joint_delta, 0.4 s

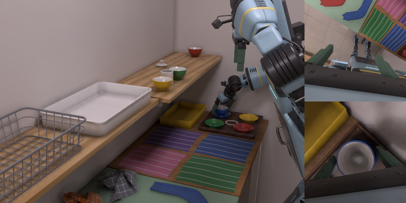R joints 122 112 -122 106 -125 52 59, 303 -689 54, 30 -35 -88, -77 -64 -1, 104. L joints 163 40 -85 101 -41 115 -106, 313 189 542, 0 0 -100, 0 -100 0, 110. Torso joints 447. Base. Camera 451 1475 842, 11 -94 -33, -99 -12 0

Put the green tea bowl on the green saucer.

R490527549539511540483500
